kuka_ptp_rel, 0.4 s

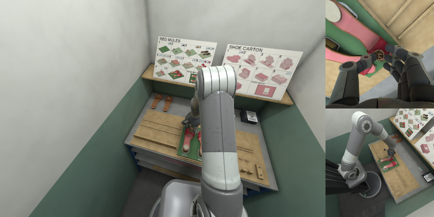R joints -14 42 -13 109 8 33 -50, 587 30 900, 5 -1 -100, 85 52 3, 21, tips 0 -21 174, 30 23 178, 0 23 178, -30 23 178. Torso joints 843. Base. Camera 19 169 1712, 67 10 -73, 15 -99 0

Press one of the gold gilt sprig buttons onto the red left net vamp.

GRIP(31.9)
SET_thumb({thumb_x 0.0, thumb_y -1.7, thumb_z 0.0})
